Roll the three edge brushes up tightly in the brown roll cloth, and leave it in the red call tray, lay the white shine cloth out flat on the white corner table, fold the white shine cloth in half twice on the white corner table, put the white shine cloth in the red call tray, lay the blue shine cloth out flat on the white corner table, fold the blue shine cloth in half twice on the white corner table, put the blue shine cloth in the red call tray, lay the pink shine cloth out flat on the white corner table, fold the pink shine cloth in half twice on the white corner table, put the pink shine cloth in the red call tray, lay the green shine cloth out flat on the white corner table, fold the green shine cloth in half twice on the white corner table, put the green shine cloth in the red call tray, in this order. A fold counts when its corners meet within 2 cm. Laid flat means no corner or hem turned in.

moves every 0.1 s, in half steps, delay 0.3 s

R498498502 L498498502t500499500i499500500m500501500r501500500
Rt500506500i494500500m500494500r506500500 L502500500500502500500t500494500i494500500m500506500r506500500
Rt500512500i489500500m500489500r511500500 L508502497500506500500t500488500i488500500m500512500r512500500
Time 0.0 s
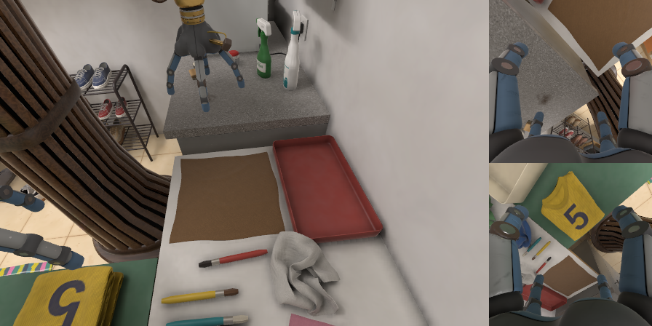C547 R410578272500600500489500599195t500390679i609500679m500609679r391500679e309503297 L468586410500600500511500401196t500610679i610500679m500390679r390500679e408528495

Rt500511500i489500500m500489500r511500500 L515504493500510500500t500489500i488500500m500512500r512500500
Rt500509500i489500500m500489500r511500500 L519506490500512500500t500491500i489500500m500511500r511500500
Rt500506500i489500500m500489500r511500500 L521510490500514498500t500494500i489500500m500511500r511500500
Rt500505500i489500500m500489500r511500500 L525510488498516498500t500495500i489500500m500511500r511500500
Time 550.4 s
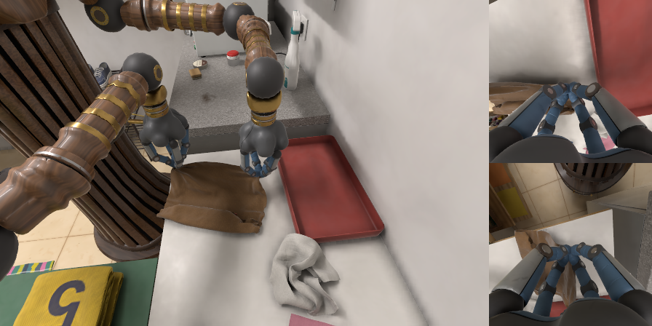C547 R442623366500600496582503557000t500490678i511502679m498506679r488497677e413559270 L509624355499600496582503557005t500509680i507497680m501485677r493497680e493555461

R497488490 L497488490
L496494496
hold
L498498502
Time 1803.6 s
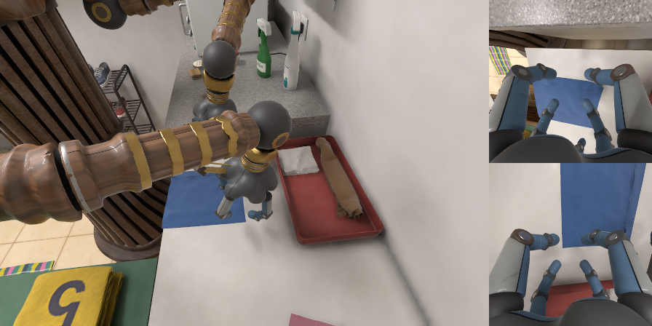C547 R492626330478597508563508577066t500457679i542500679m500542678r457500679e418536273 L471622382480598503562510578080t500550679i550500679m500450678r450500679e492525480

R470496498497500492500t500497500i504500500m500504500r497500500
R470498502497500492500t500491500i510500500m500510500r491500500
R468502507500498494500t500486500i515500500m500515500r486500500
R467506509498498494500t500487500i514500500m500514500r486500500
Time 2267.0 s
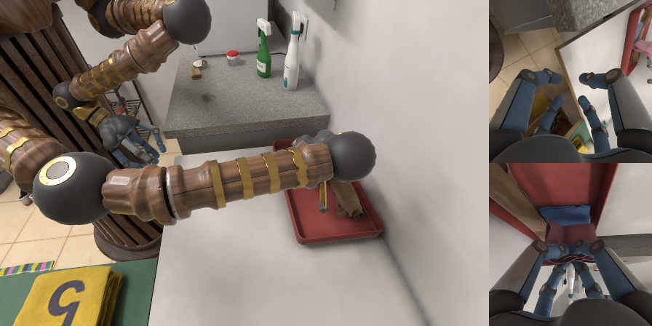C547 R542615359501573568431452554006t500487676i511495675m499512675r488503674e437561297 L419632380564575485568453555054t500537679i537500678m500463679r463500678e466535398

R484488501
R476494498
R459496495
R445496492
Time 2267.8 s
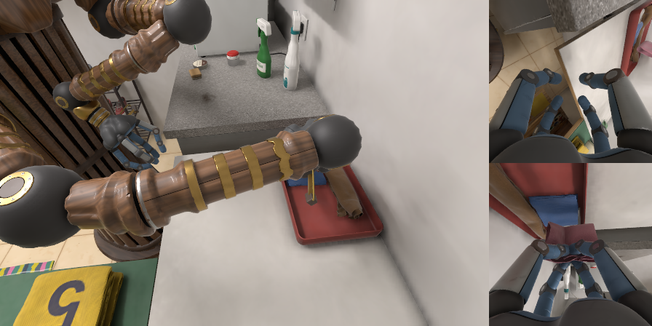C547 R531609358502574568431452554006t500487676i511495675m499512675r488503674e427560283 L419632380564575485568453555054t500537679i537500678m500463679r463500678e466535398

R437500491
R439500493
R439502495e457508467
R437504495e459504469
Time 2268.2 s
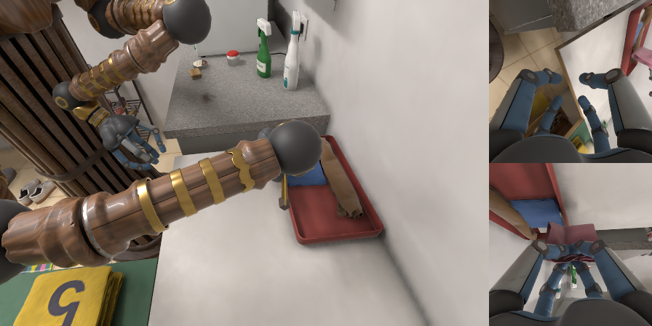C547 R517609355502574568430452554006t500487676i511495675m499512675r488503674e416561272 L419632380564575485568453555054t500537679i537500678m500463679r463500678e466535398

R437508493e458512471
R439510493502496502500e458512473
R441510495e460514477
R445512494e462512479
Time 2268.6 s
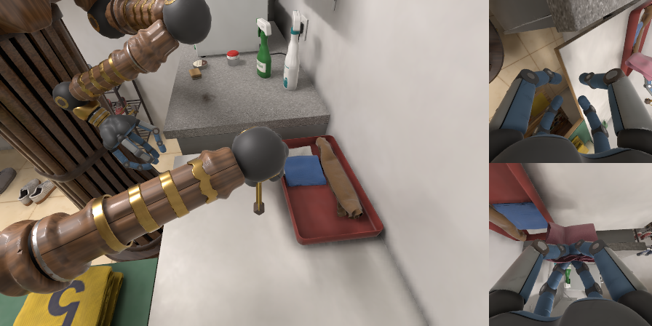C547 R504610354502574568431452554006t500487676i511495675m499512675r488503674e405563264 L419632380564575485568453555054t500537679i537500678m500463679r463500678e466535398

R449512494500498500500e467512483
R453512494
R457514495
R461518495
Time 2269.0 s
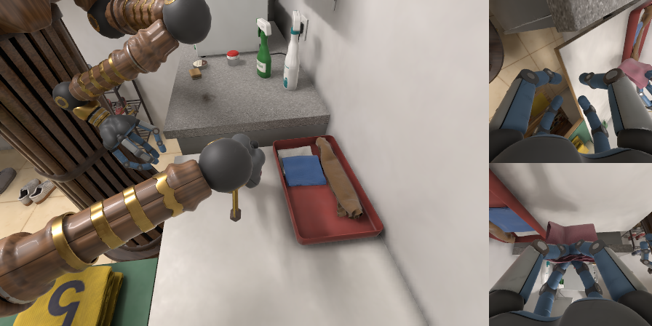C547 R491613351501573568430452552006t500487676i511495675m499512675r488503674e395564258 L419632380564575485568453555054t500537679i537500678m500463679r463500678e467535398

R465522493
R467522493e477510492
R475522494
R481520493
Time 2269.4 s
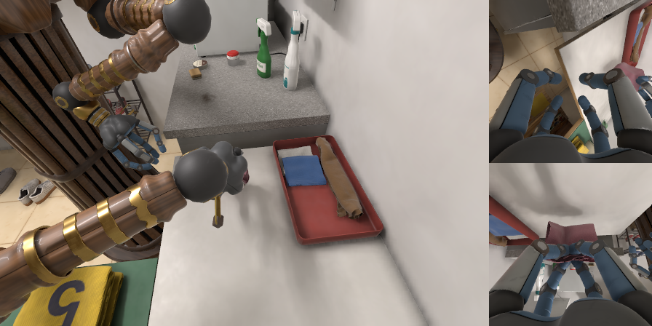C547 R482617350501573569430452552006t500487676i511495675m499512675r488503674e387568255 L419632380564575485568453555054t500537679i537500678m500463679r463500678e467535398

R489518491
R497516488
R499514484498500500500
R499512482
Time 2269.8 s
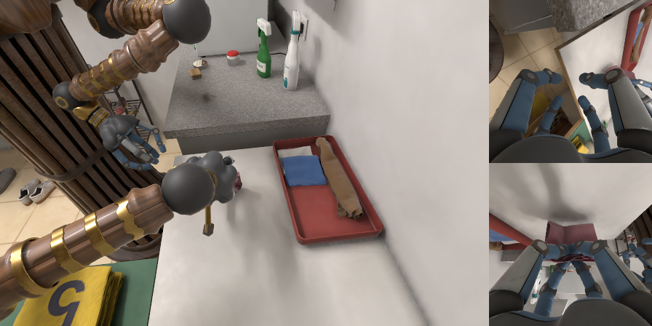C547 R477622348501573569430451552006t500487676i511495675m499512675r488503674e383571254 L419632380564575485568453555054t500537679i537500678m500463679r463500678e467535398

R499512482
R501514482
R501514484e498502500
R501512486498500500500
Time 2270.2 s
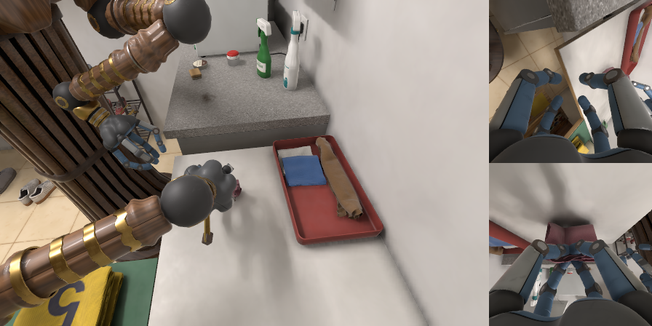C547 R477625344501573568430452552006t500487676i511495675m499512675r488503674e381573253 L419632380564575485568453555054t500537679i537500678m500463679r463500678e467535398

R501512486
R501512486498500500500
R499512486498500500500
R499512486496500500500
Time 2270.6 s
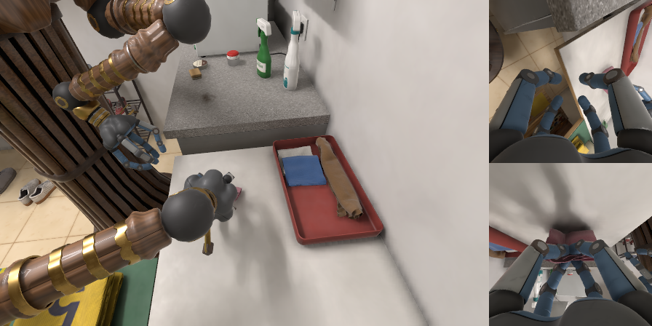C547 R478629339500573568430452552006t500487676i511495675m499512675r488503674e381573253 L419632380564575485568453555054t500537679i537500678m500463679r463500678e467535398

R501514488
R501514490
R499514490498500500500
R499514488
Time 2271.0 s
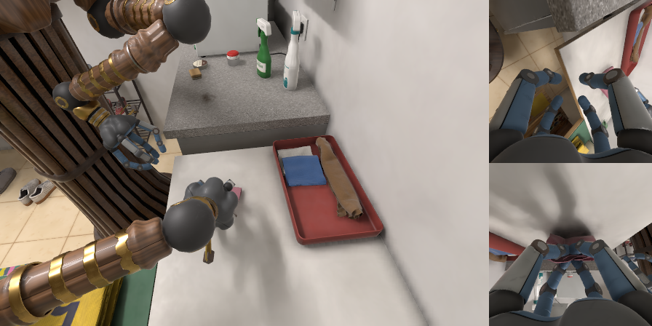C547 R478632336500574567430453553006t500487676i511495675m499512675r488503674e380574253 L419632380564575485568453555054t500537679i537500678m500463679r463500678e467535398

R501516488498500498500e500502500
R501516490
R499516490496500500500
R499516490
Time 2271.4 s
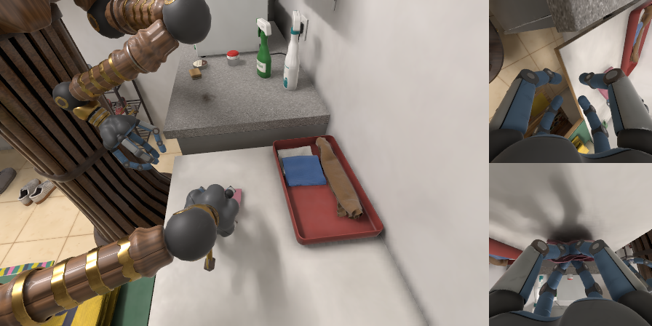C547 R478636333500575566430453553006t500487676i511495675m499512675r488503674e379576253 L419632380564575485568453555054t500537679i537500678m500463679r463500678e467535398

R499514492
R500512494498500500500
R500506496
hold
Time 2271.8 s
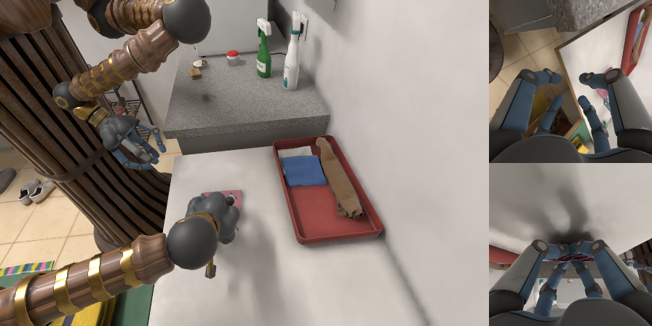C547 R479640330500576565430454554006t500487676i511495675m499512675r488503674e379577254 L419632380564575485568453555054t500537679i537500678m500463679r463500678e467535398

hold
hold
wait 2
R500496500i482505488m501481488r518497488
R502494498t500512493i483504489m501482489r517497489
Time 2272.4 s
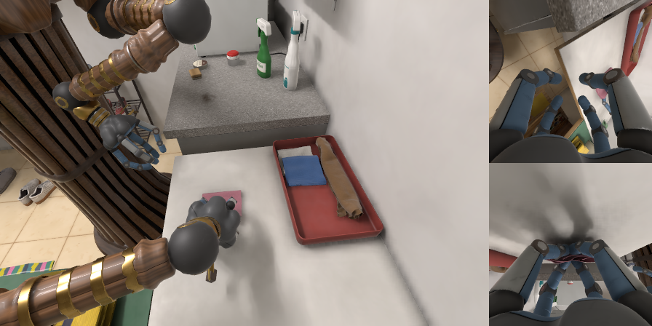C547 R479641329500577564430454554006t500487676i511495675m499512675r488503674e379577254 L419632380564575485568453555054t500537679i537500678m500463679r463500678e467535398

R500494500t500507496i489504493m501489493r511497494
R498494504t500497500i502504500m501501500r498497500
Rt500491503i511504504m501510504r489497504
R498496504t500490503i512504504m501512504r488497504
Rt500491503i512504504m501511504r489498504
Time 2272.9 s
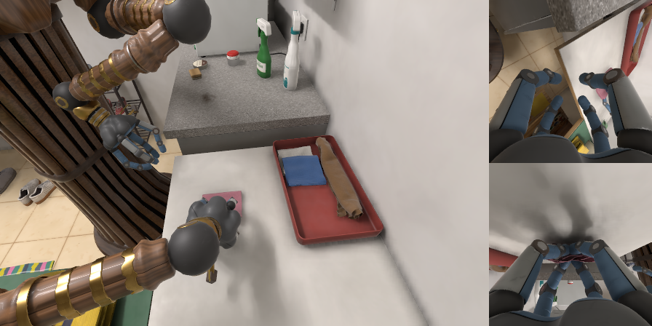C547 R479640329500577564430454554008t500486676i512495675m499513675r488503675e379577254 L419632380564575485568453555054t500537679i537500678m500463679r463500678e467535398

R500498500t500497501i505502502m500505502r495499502
R500498498498500498500i501501500m500501500r499500501
R500498498496500498500
R502498494494500500500
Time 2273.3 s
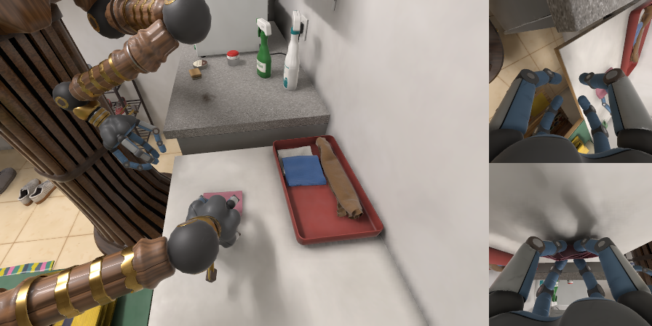C547 R479640329500577564430454554030t500475679i525500679m500525679r476500679e379576254 L419632380564575485568453555054t500537679i537500678m500463679r463500678e467535398

R501498492494500500500
R501498492492500501500e510480499
R503498492490500499500
R503496490488500499500
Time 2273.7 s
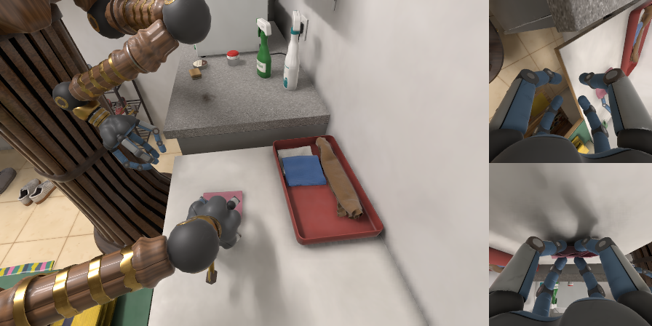C547 R480640327500579561429457556029t500476679i524501679m500524679r476500679e380575253 L419632380564575485568453555054t500537679i537500678m500463679r463500678e467535398

R503498490488500501500
R503498490490500501500
R503498490490500499500
R503498488490500499500
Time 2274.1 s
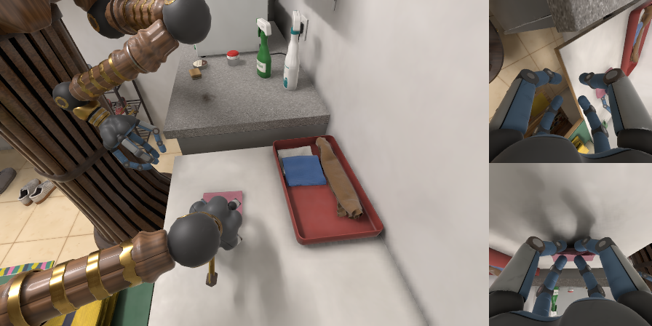C547 R480640324500584555430461559029t500476679i524501679m500524679r476500679e382570253 L419632380564575485568453555054t500537679i537500678m500463679r463500678e467535398

R503498490492500501500
R505498488492500501500
R505498488490500501500
R503498488490500499500
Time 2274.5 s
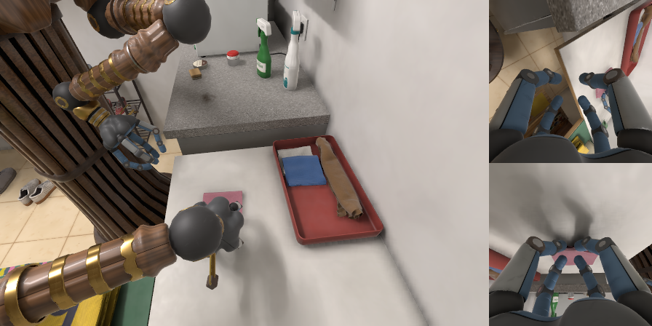C547 R481640321500587549429465562029t500476679i524501679m500524679r476500679e383566253 L419632380564575485568453555054t500537679i537500678m500463679r463500678e467535398

R503498488492500499500
R503498488492500501500e512484503
R503498490492500501500e512482503
R502498494492500501500
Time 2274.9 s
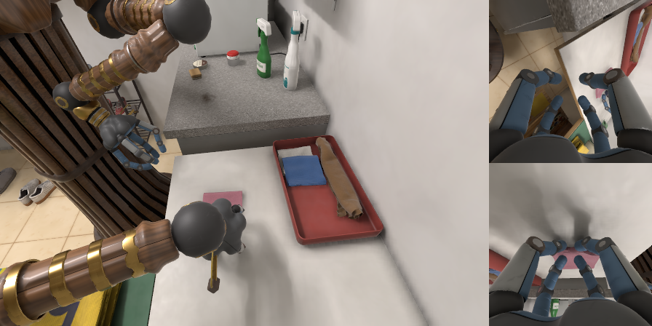C547 R483640317501590544429470564029t500476679i524501679m500524679r476500679e384564253 L419632380564575485568453555054t500537679i537500678m500463679r463500678e467535398

R502498494490500499500t500498500i503499500m500502500r497500500
R502494496490500499500t500492500i508499500m500508500r492500500
R502488496490500501500t500493500
R500482498488500501500
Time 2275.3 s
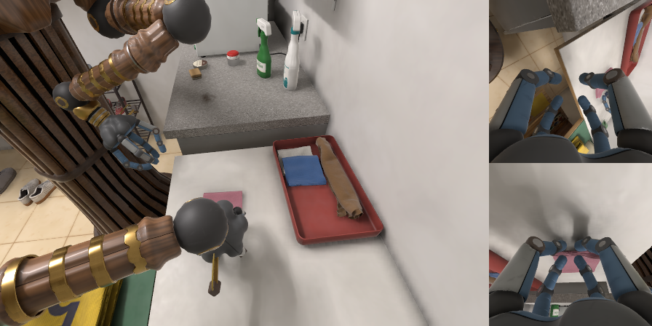C547 R483641315500593538429473566029t500476679i524500679m500524679r476500679e386560253 L419632380564575485568453555054t500537679i537500678m500463679r463500678e467535398

R500476498488500499500r498500500
R500474500490500499500
R500476500490500501500
R502480500492500501500e515472507
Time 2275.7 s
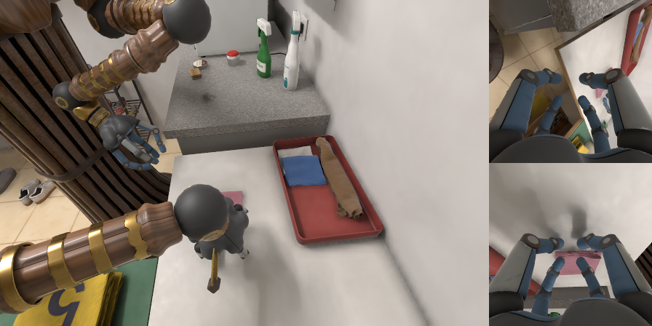C547 R484637313501595530430479568043t500469679i532500679m500532679r468500679e388554254 L419632380564575485568453555054t500537679i537500678m500463679r463500678e467535398

R500484502494500500500e510478505
hold
R498496502
hold
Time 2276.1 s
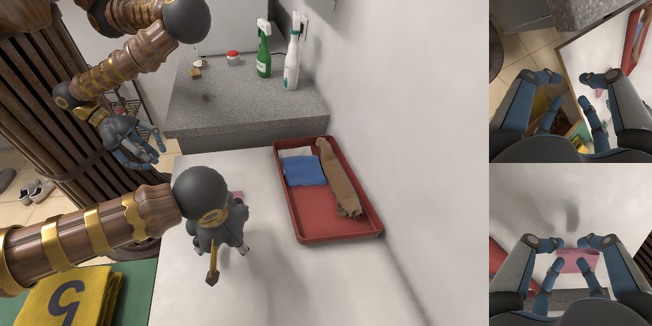C547 R484633313500597524430483569044t500469679i532500679m500532679r468500679e390548255 L419632380564575485568453555054t500537679i537500678m500463679r463500678e467535398

hold
R497498510498510500500t500499500i501500500m500501500r499500500
R495498518496522502500t500498500i502500500r498500500
R496496520496526502500
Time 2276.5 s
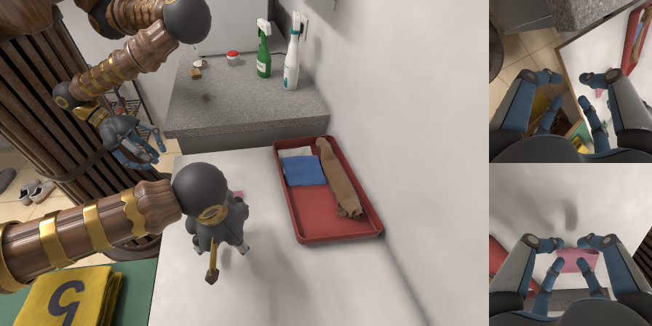C547 R484633313500597524430483569044t500469679i532500679m500532679r468500679e390548255 L419632380564575485568453555054t500537679i537500678m500463679r463500678e467535399

R495496518496526502500t500498500i502500500m500502500r498500500
R495496518496526504500
R496496520498526504500t500498500m500502500r498500500e510486505
R496496520498524502500i501500500
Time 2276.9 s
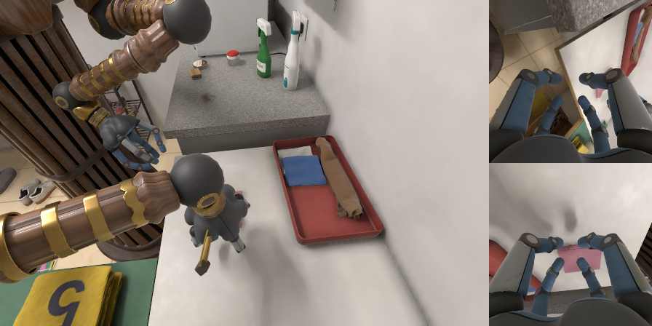C547 R484633316503598521444484581047t500467679i534500679m500533679r467500679e390546255 L419632380564575485568453555054t500537679i537500678m500463679r463500678e467535399

R496496520496524502500t500498500i502500500m500502500r498500500
R496496520496524502500
R496496520496524502500i502500500m500502500r498500500
R495496518496526504500t500499500e513490507
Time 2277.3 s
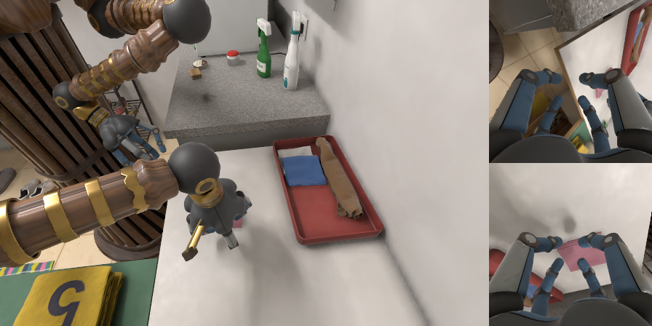C547 R483633320504598518461485591051t500465679i535500679m500535679r465500679e392543256 L419632380564575485568453555054t500537679i537500678m500463679r463500678e467535398

R495496518498526504500t500498500i502500500m500502500r498500500e515488509
R496496520498524502500e517486511
R496498520496524502500
R495498518496524502500
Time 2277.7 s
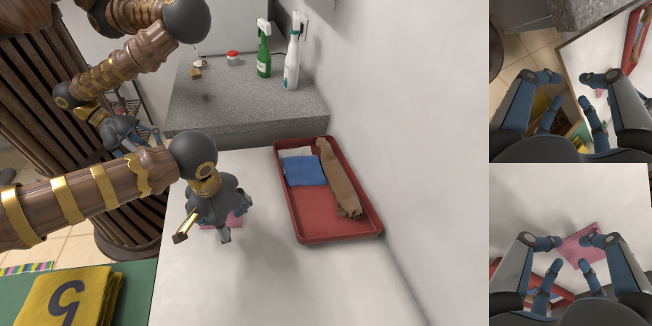C547 R482632323505599515480486597054t500463679i537500679m500537679r463500679e394539257 L419632380564575485568453555054t500537679i537500678m500463679r463500678e467535398

R495500518496524502500
R497500518498524504500
R497500518498524504500
R497502516496524502500
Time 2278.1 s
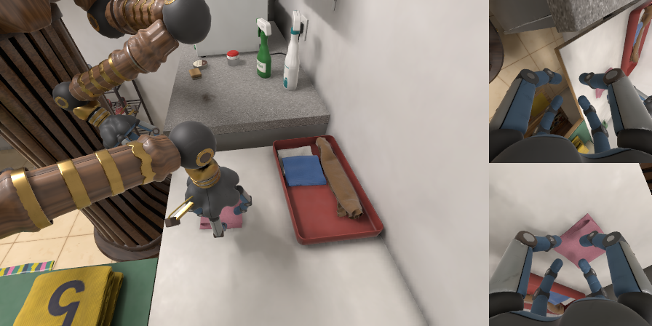C547 R481632327506599512499489599056t500462679i538500679m500538679r462500679e396537259 L419632380564575485568453555054t500537679i537500678m500463679r463500678e467535398

R497502516496524502500e517486513
R495500518496524502500e517486513
R496500520496524502500
R497500518498524504500
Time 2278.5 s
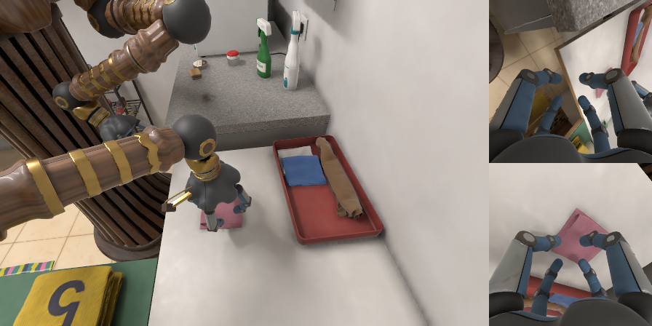C547 R481633330505600509518491598056t500462679i538500679m500538679r462500679e400535261 L419632380564575485568453555054t500537679i537500678m500463679r463500678e466535398

R497502516498524504500t500499500i501500500m500501500r499500500
R497502516496524502500
R497500518496522502500
R495500518496522502500e519492515
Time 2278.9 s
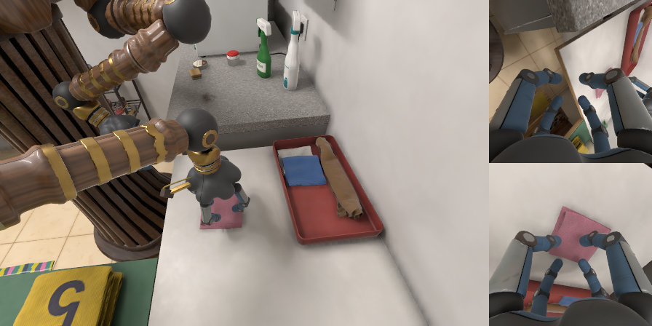C547 R481634334504600506537493593057t500462679i538500679m500538679r462500679e403533264 L419632380564575485568453555054t500537679i537500678m500463679r463500678e467535398

R495502518496524502500t500499500i501500500m500501500r499500500e519492515
R497502516496524504500e519496515
R497502516498524504500
R497500518498524502500
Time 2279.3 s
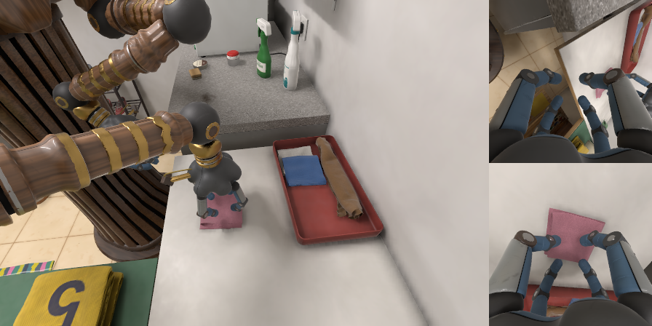C547 R480634337503600502553496585058t500461679i539500679m500539679r461500679e407531267 L419632380564575485568453555054t500537679i537500678m500463679r463500678e466535398

R497502516496522502500
R497506512
R499510508500504500500
R498514504
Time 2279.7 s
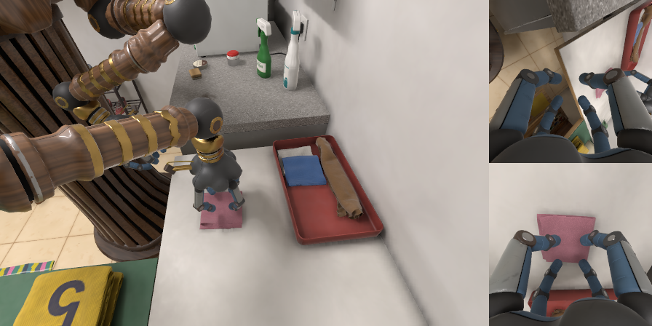C547 R480635340500600500567500574060t500460679i540500679m500540679r460500679e411531269 L419632380564575485568453555054t500537679i537500678m500463679r463500678e467535398

R498514502
R498514504
R498514506
R498508502e506500506
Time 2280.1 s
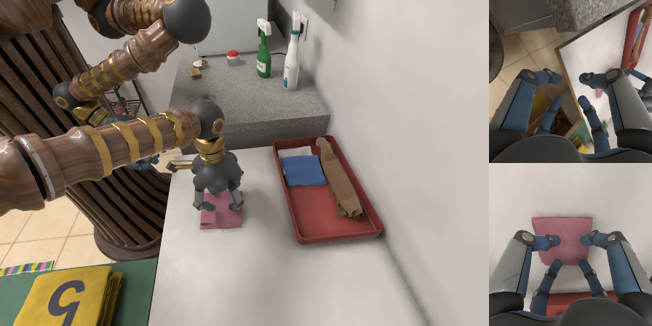C547 R479638341500600500569500573060t500460679i540500679m500540679r460500679e412533270 L419632380564575485568453555054t500537679i537500678m500463679r463500678e466535398

R498502496e502498502
R498500494
R498502496
R500502496
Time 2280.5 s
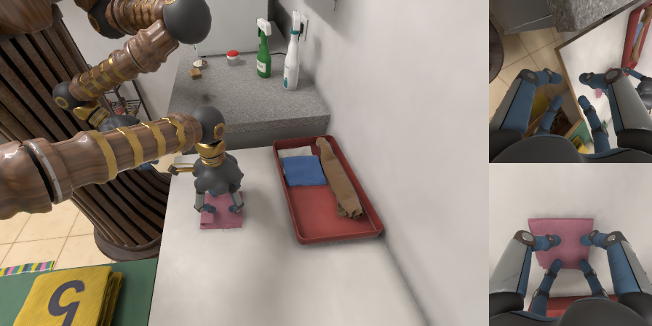C547 R479640341500600500569500573060t500460679i540500679m500540679r460500679e412533270 L419632380564575485568453555054t500537679i537500678m500463679r463500678e466535398

R500500496
R500500496
R500502496
R498502498
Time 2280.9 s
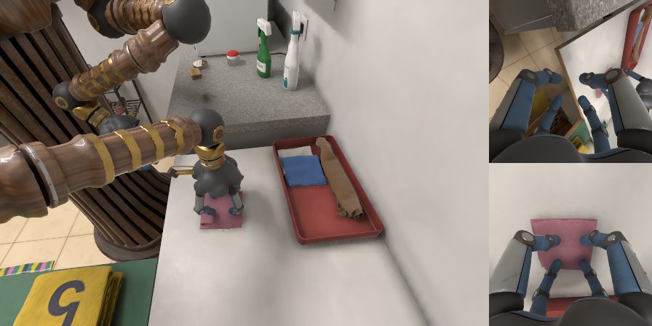C547 R479641339500600500569500573060t500460679i540500679m500540679r460500679e411534269 L419632380564575485568453555054t500537679i537500678m500463679r463500678e466535398

R498504500
R498504502
R500504502
hold
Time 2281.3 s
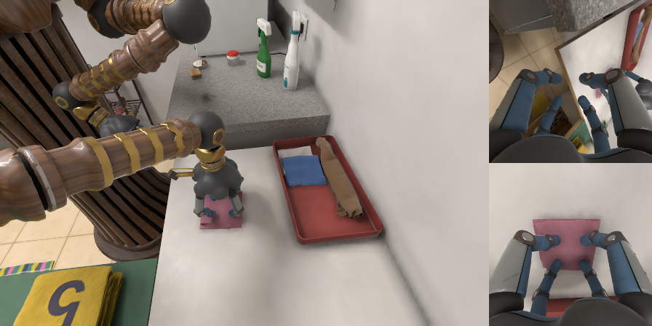C547 R479642338500600500569500573060t500460679i540500679m500540679r461500679e411535269 L419632380564575485568453555054t500537679i537500678m500463679r463500678e466535398

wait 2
R498502502i500501500e498528494
Re493552489
Re493562489
Rr499500500e493564491
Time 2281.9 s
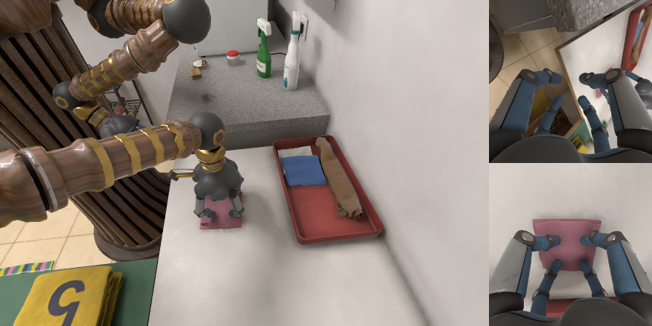C547 R480642338501600500569500573059t500460679i540500679m500539679r461500679e411537268 L419632380564575485568453555054t500537679i537500678m500463679r463500678e467535398

Re493568491
Rr498499500e491568493
Re492570497
Re492566499
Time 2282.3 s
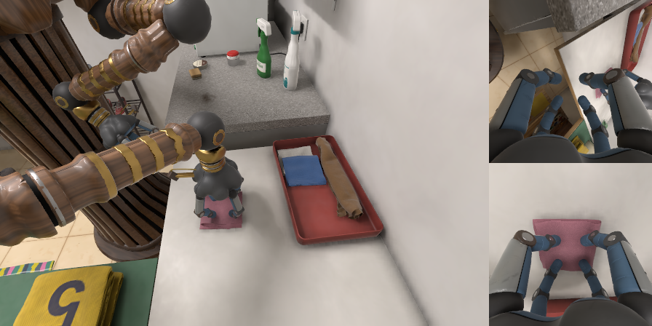C547 R480642338500600500569500573059t500461679i540500679m500539679r461500679e408549266 L419632380564575485568453555054t500537679i537500678m500463679r463500678e467535399

Re492566503
Rr499500501e496550504
hold
Ri500499500
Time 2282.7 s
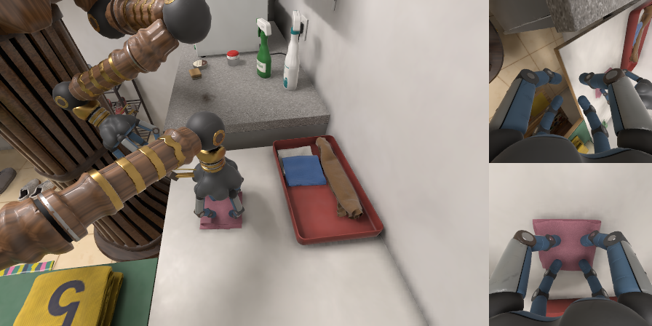C547 R480642338500600500569499573059t500460679i539500679m500539679r460500678e406563265 L419632380564575485568453555054t500537679i537500678m500463679r463500678e467535398

hold
hold
R492502501500488500500
R486502499500476500500r499500501
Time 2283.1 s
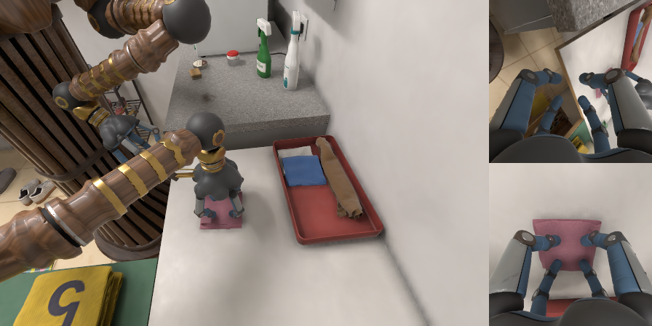C547 R480642338500600500569500573059t500460679i539500679m500539679r460500679e406565265 L419632380564575485568453555054t500537679i537500678m500463679r463500678e467535398

R484502499500472500500
R484502499500470502500
R484502497500470502500i501500501
R482502497500472500500
